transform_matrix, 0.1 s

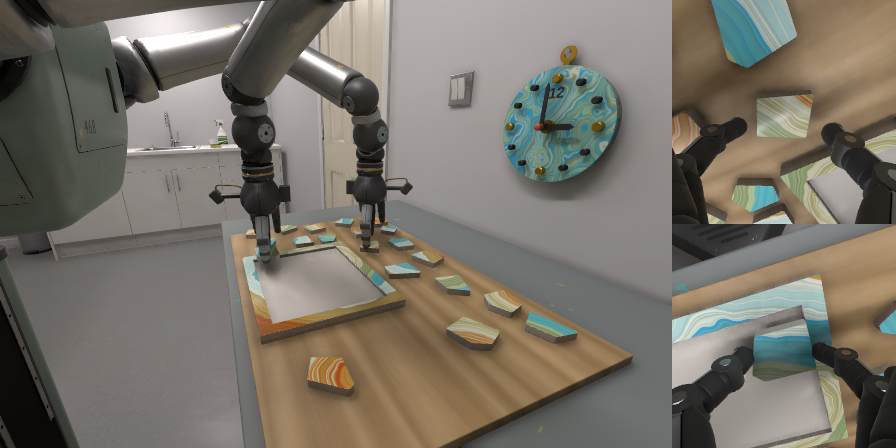R 341 100 62, 1 7 -100, 20 98 7, 46, tips 0 -34 145, 23 91 138, 0 30 147, -23 91 138. L 586 109 50, 0 0 -100, -57 -82 0, 62, tips 0 41 145, 23 -101 131, 0 -38 147, -23 -101 131. Base. Camera 268 -501 305, 34 89 -31, 93 -36 -2
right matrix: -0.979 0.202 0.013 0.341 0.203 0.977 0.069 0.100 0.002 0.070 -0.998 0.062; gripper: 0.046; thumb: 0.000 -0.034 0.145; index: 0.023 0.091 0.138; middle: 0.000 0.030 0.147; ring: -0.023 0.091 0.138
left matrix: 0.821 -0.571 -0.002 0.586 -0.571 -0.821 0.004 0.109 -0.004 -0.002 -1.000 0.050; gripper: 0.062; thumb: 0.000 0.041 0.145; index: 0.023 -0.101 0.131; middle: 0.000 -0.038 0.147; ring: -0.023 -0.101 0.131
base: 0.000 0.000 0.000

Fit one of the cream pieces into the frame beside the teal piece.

right matrix: -0.979 0.203 0.013 0.339 0.203 0.977 0.069 0.100 0.002 0.070 -0.998 0.060; gripper: 0.032; thumb: 0.000 -0.030 0.144; middle: 0.000 0.025 0.146
left matrix: 0.821 -0.571 -0.002 0.586 -0.571 -0.821 0.005 0.109 -0.005 -0.003 -1.000 0.050; index: 0.023 -0.103 0.128; middle: 0.000 -0.039 0.147; ring: -0.023 -0.103 0.128
